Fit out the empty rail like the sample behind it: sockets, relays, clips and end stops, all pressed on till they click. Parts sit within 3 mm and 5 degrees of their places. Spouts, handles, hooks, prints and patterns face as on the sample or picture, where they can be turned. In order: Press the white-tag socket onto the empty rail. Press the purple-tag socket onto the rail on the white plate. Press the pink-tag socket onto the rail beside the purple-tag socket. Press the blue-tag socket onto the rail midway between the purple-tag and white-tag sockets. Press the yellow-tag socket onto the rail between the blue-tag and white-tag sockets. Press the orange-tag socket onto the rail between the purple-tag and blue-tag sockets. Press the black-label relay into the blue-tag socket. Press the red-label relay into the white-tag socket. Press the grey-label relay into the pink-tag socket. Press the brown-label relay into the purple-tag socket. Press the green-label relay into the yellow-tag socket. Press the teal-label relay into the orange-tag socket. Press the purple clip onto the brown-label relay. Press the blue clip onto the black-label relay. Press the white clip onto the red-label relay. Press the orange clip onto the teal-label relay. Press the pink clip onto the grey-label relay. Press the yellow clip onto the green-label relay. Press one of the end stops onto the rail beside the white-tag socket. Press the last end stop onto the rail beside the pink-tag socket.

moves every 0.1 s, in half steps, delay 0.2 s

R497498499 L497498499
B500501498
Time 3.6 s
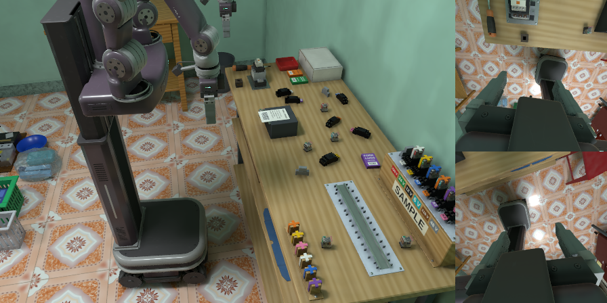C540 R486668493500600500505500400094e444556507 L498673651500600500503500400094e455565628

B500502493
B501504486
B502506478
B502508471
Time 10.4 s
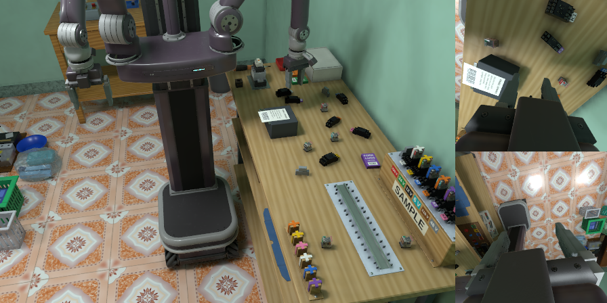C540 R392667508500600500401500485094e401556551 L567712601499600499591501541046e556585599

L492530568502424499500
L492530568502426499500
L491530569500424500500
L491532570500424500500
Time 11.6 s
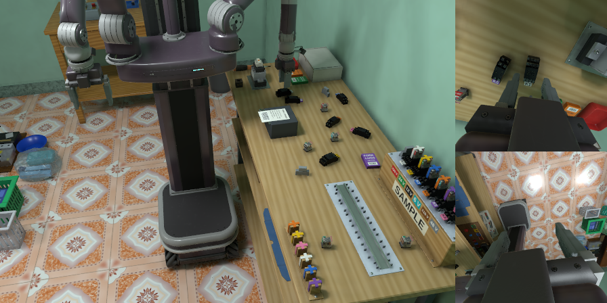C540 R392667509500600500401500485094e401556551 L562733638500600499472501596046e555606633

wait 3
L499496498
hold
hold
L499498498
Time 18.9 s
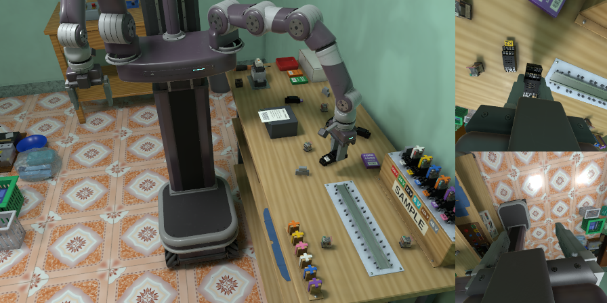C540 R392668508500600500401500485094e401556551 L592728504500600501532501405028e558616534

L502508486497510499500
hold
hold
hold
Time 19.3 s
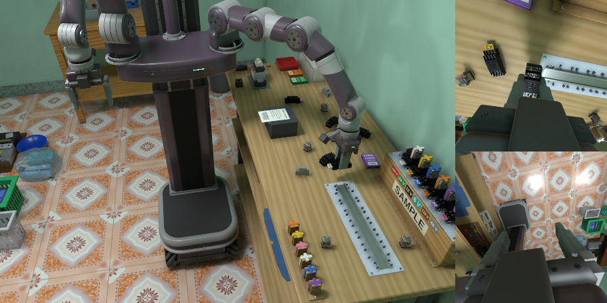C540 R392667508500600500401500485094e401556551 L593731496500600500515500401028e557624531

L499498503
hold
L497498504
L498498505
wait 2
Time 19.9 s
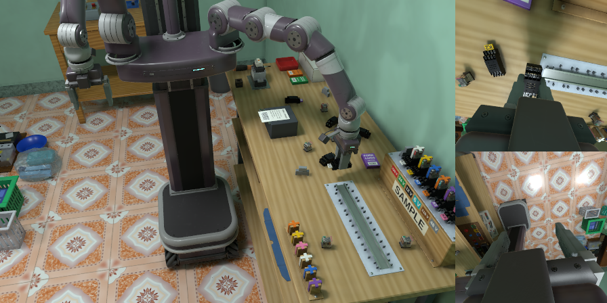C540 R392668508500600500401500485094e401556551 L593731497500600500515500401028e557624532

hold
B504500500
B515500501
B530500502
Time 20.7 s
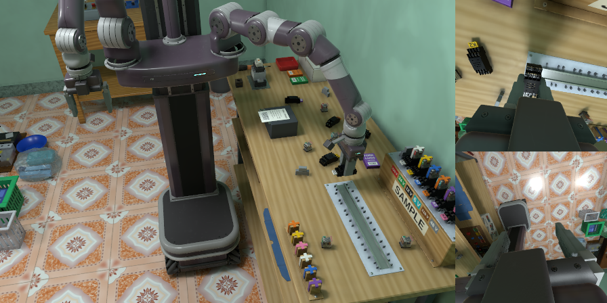C540 R395667495500600499401500484094e403556540 L596730485500600500515500401028e559624521

B516500501
hold
hold
hold
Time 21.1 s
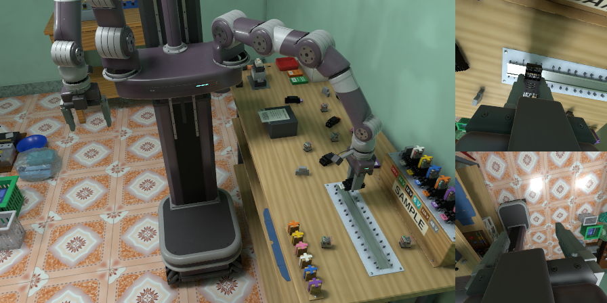C540 R397668481500600500401500483094e405556527 L598731473500600501516500401028e561623508

hold
hold
hold
hold
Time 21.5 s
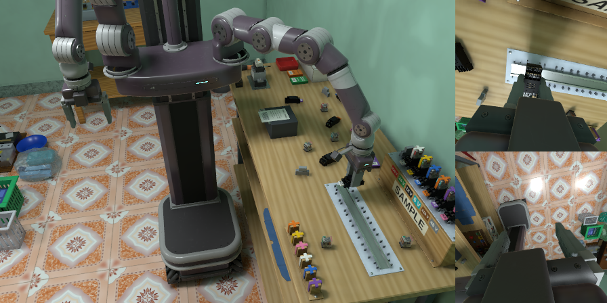C540 R397667484500600500401500484094e405556526 L598731475500600500516500401028e561624509

hold
L499510503
R498500501 L500522500
L500518500
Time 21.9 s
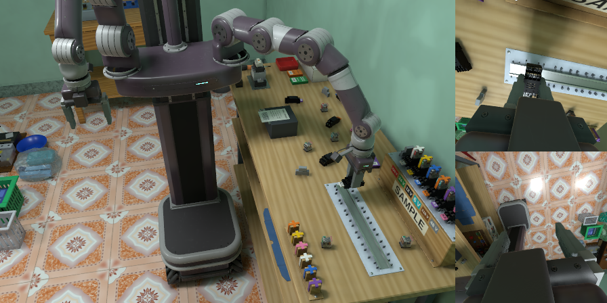C540 R397667483500600500401500484094e405556527 L598731474500600500516500401028e561624509

L500504500
hold
hold
hold
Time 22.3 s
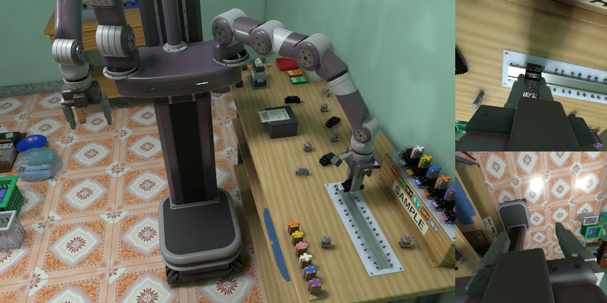C540 R397668483500600500401500484094e405556526 L598734474500600500516500401028e562628509

hold
hold
L497496499
hold
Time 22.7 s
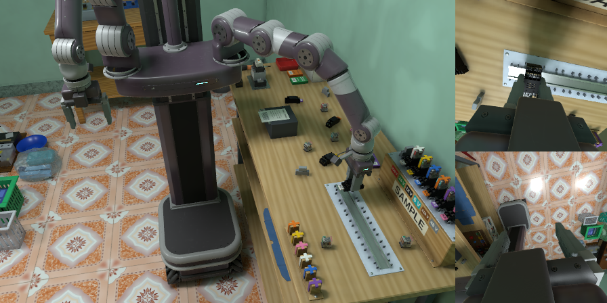C540 R397668483500600500401500484094e405556526 L598734474500600500516500401028e562628509

L496496502
hold
hold
L489504501
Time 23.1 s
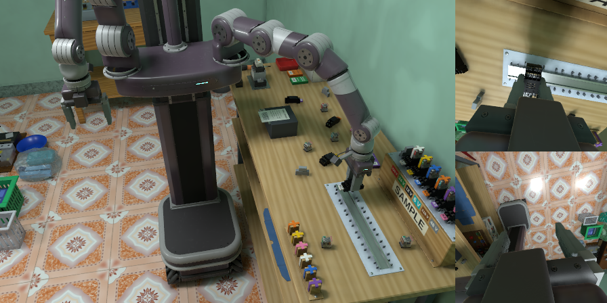C540 R397668483500600500401500484094e405556526 L598734474500600500516500401028e561627508

L483510501500502500500
L483516501500504500500
L487518500
L490520502
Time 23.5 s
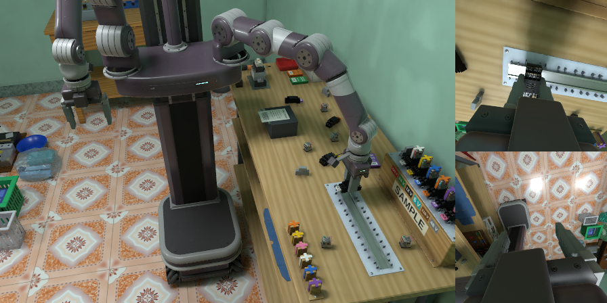C540 R397668483500600500401500484094e405556526 L596736474500600500515500401028e561628508

L496518502
L499514503
L499512503
L501508502
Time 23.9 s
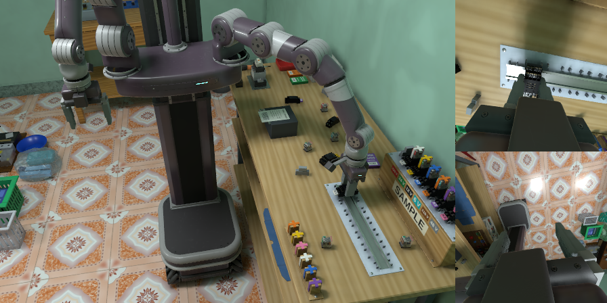C540 R397668483500600500401500484094e405556526 L595741474500600500514500401028e560631507

L501506502
L501504502
L498502501
hold
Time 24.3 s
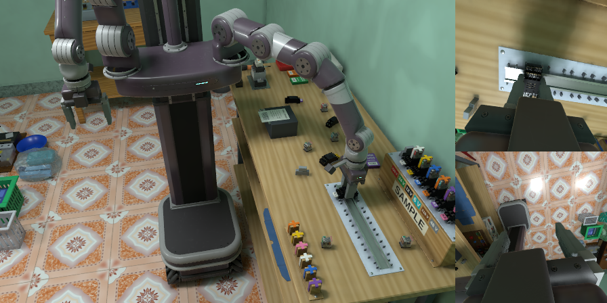C540 R397668483500600500401500484094e405556526 L595743474500600500514500401028e561634508

hold
L498506501
L498510501
L498514501
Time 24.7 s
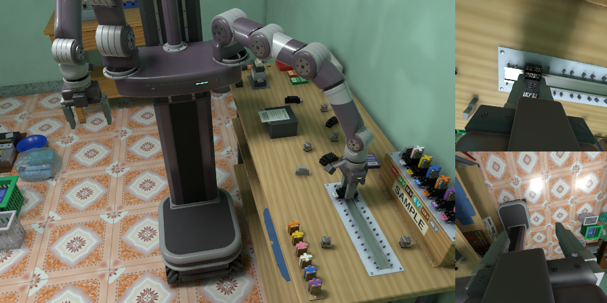C540 R397668483500600500401500484094e405556526 L595743474500600500514500401028e560634508

L498520501
L499524503
L498526501
L498526501
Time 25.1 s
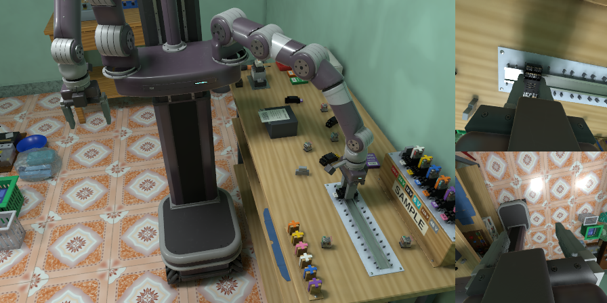C540 R396668484500600500401500484094e405556526 L595743474500600500514500401028e560636508

hold
L498516501
L498508501
L498500501
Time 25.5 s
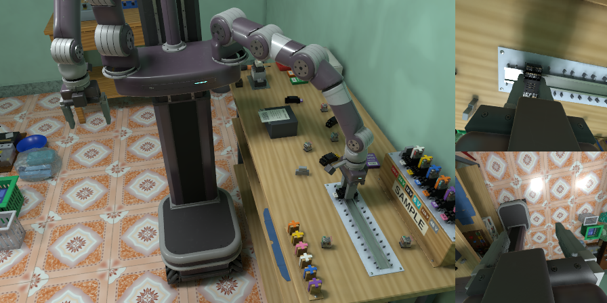C540 R396668484500600499401500484094e405556526 L595743474500600500514500401028e560637508

L498496501
L498494501
hold
hold
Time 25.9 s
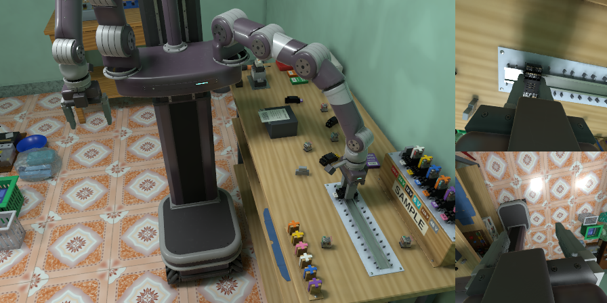C540 R397668483500600500401500484094e405557526 L595743474500600500514500401028e560635507

L498496501500500500510
L498496501500500500506
hold
hold
L497500504
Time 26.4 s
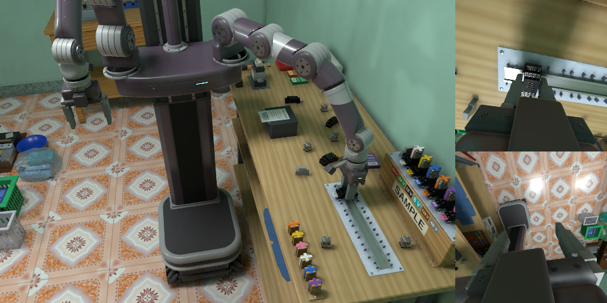C540 R397667483500600500401500484094e405556526 L595743474500600500514500401034e560634507

hold
hold
hold
L498482501
L498464501
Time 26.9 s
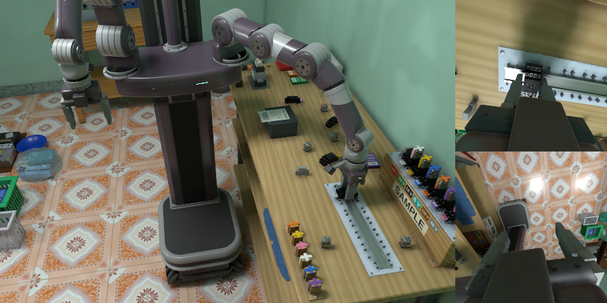C540 R397668483500600500401500484094e405556526 L595743474500600500514500401034e560634508

L498450505500498500500
L495446513500494500500
L491454537500480500500
L485468567500462500506
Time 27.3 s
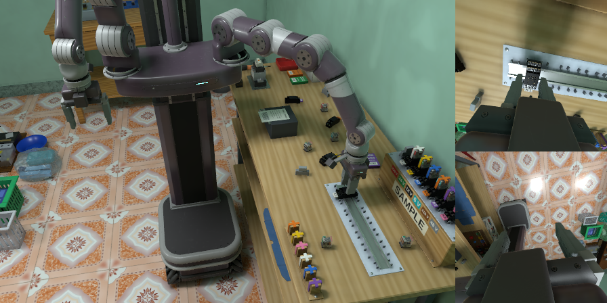C540 R397668483500600500401500484094e405556526 L595737474500600500515500401034e561628508

L481484595501446502500
L477494615501436502500
L474498623501430502500
L475498625500430500500
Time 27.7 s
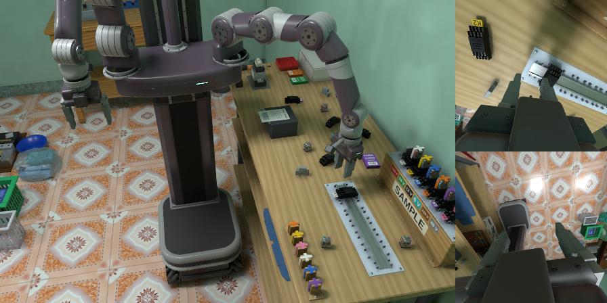C540 R397668483500600500401500484094e405556526 L592730490500600500545500411040e563614513

L475500625500430500500
L474500623501430502500
L474500623503430501500
L475500625503430501500
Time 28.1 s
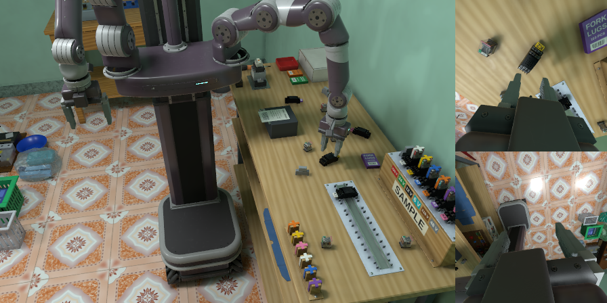C540 R397668483500600500401500484094e405556526 L587730517500600499583499445040e568606526

L475500625503430501500
L475500625500430500500
Re500502500 L473500626500430500500e525496603
L472500624500430500500e517500611
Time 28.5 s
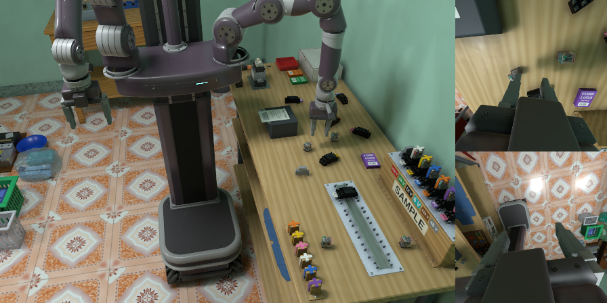C540 R397668483500600500401500484094e405556526 L582730543500600500600500493040e573603543

Re500502500 L474500623500428500500e506502616
L476500622500428500500
L474500623503430501500
L475500625503430501500
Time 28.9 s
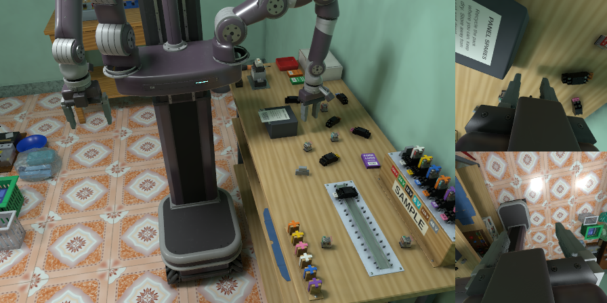C540 R397667483500600500401500484094e405557526 L577730569500600499590501544040e576602567

L477498624502430499500
L475500620502430499500
L477500619503432501500
L477500615501434502500
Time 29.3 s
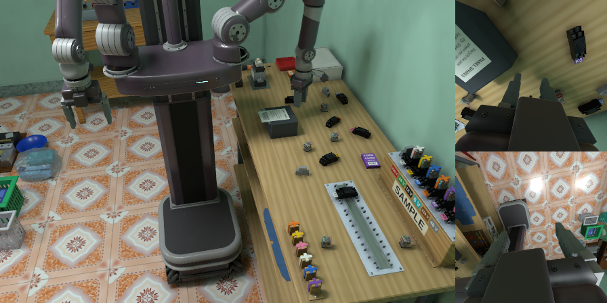C540 R397667483500600500401500484094e405557526 L572730595500600499556501583040e571602592

L482504597500444500500
L485512576502456499500
L489520547502472499500
L493526523502486499500
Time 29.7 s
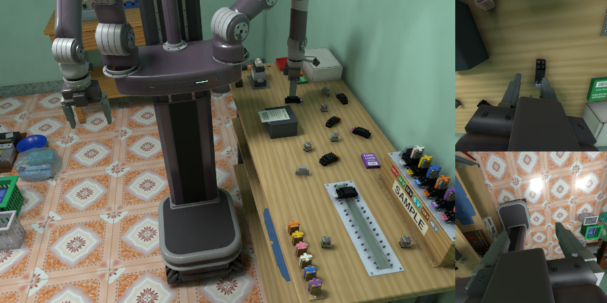C540 R397667484500600500401500484094e405557526 L569730616499600499518501598040e561603610

L497518508
hold
L499500498
hold
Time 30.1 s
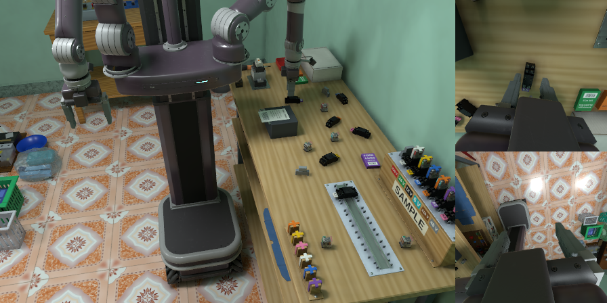C540 R397667484500600500401500484094e405557526 L567735622500600500505500600040e558608615

hold
L506504495
L512510492
L514516491
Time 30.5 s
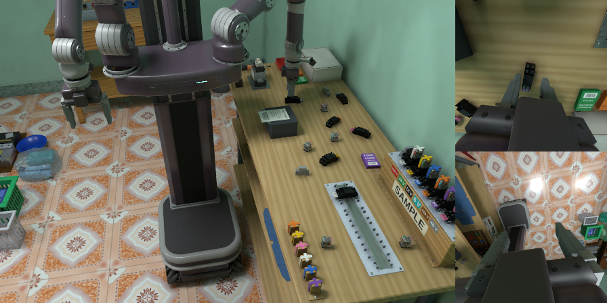C540 R397667484500600500401500484094e405557526 L568735622500600500505500600040e558608615

L512518492
L506524495
L502526499
L499522498
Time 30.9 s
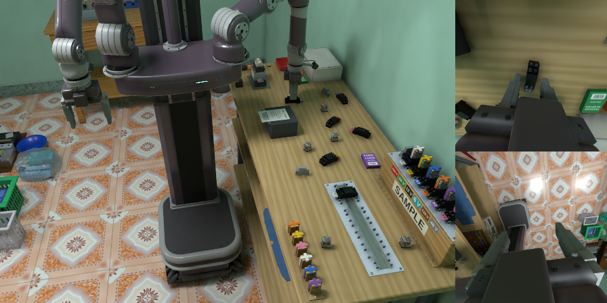C540 R397667483500600500401500484094e405557526 L570739621500600500505500600040e561611613

L500514500
L497510499
L497506499
hold
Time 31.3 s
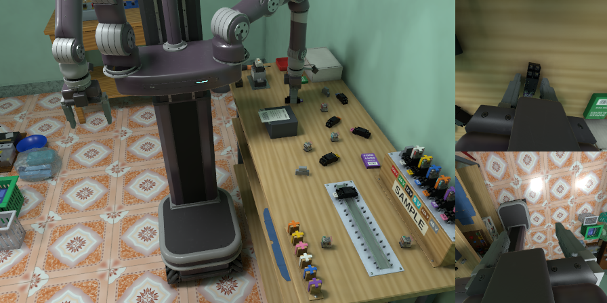C540 R397667484500600500401500484094e405557526 L571743621500600500505500600040e562616614

hold
L499498498501500502460
hold
hold
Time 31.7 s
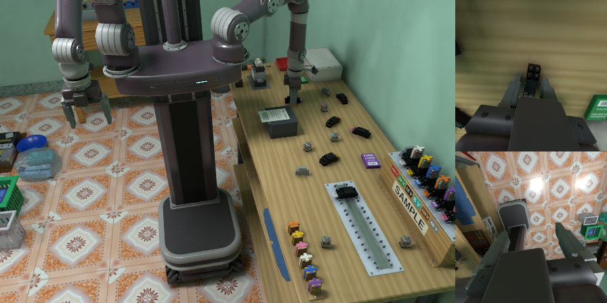C540 R397667484500600500401500484094e405557526 L570744621500600500505500600040e562617614

hold
hold
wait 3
L498498496
hold
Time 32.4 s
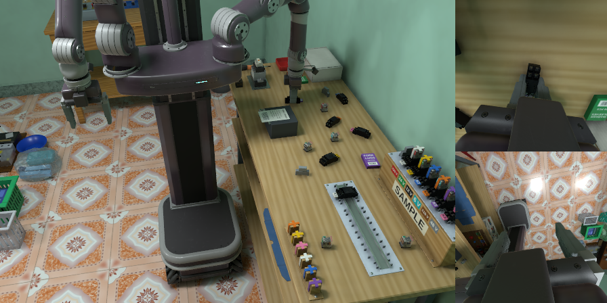C540 R397667484500600500401500484094e405557526 L571744621499600500505500600022e562617614

hold
L499498498
hold
L499496498
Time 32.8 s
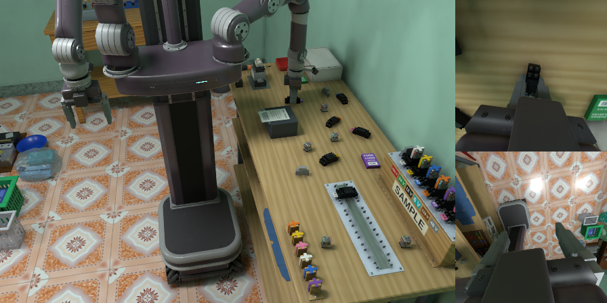C540 R397667484500600500401500484094e405557526 L571744620499600500505500600022e562617614

L499482498
L498466496
L501454488500506500500
L502452472500516500500
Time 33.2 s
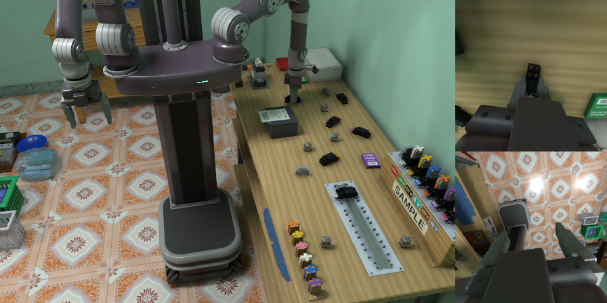C540 R397667484500600499401500484094e405557526 L571742620499600500505500600022e562616613

L509462440499536498500
L517476410499556498500
L522486388500570500500
L521492375500576500500
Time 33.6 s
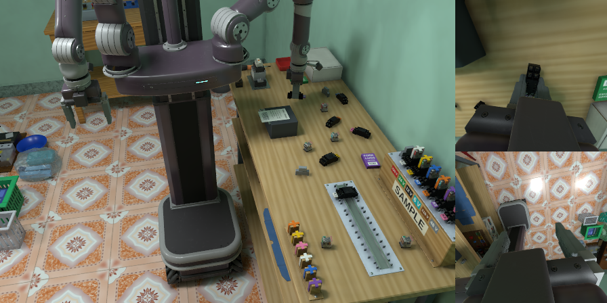C540 R396667484500600499401500484094e405557526 L573733612500600500524500597022e563607608

L519494372500580500500
L519494372500580500500
L521492375500580500500
L521494375498580501500
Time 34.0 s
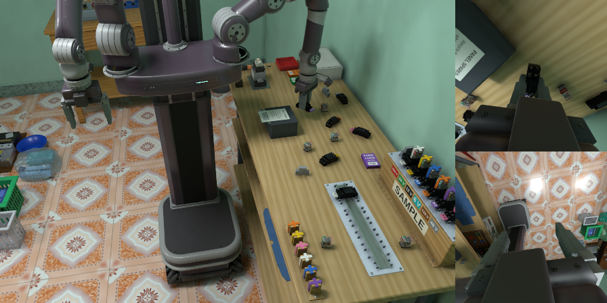C540 R397667483500600499401500484094e405557526 L578732586500600500573500568022e572604588

L522494374498580501500
L523492376500580500500
L521492377500580500500
L521492375500580500500
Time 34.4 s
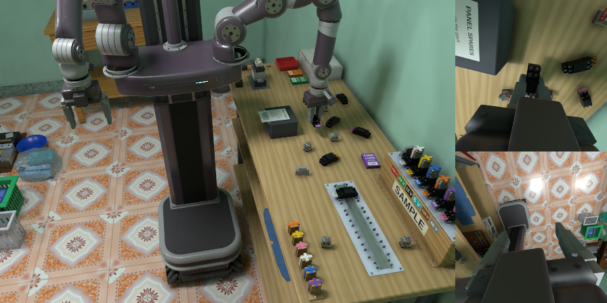C540 R397667483500600500401500484094e405557526 L583730559499600500599501516022e576603563

L519494376497580499500
L521494375497580499500
L524492373498580501500
L524490373498580501500
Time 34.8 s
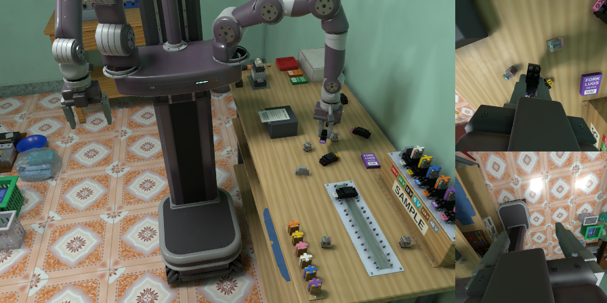C540 R397668483500600500401500484094e405557526 L587729536500600501594501465022e573603540

L523490376497580499500
L523492381497576499500
L519496396498566501500
L515500415498556501500
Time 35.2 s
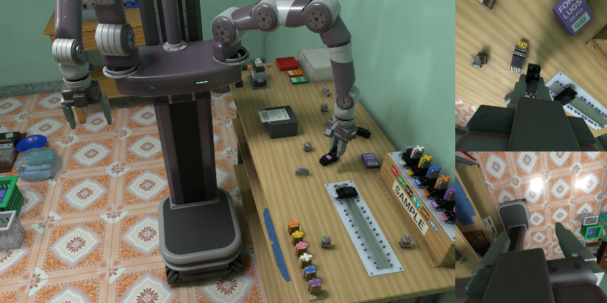C540 R397668483500600500401500484094e405557526 L593728506500600501552501415022e568606524

L512506441497540499500
L509512463497524499500
L503508483497512499500
L500502496
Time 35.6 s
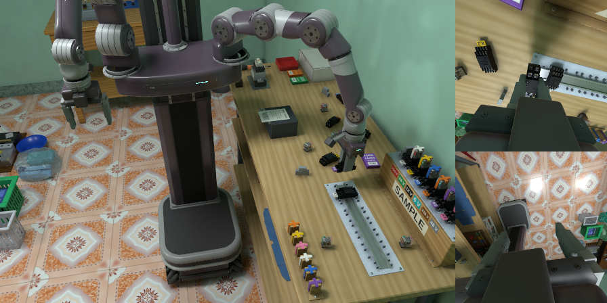C540 R397668483500600500401500484094e405557526 L596729490499600501519501402022e564613515

hold
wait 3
L497496504
hold
hold
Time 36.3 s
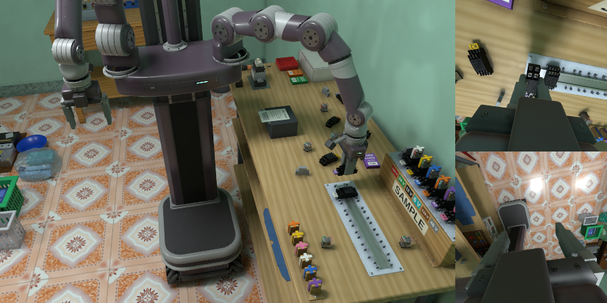C540 R397668483500600500401500484094e405557526 L596730488500600500515500401022e564615514

L499498503
hold
hold
B503500500
B511500500
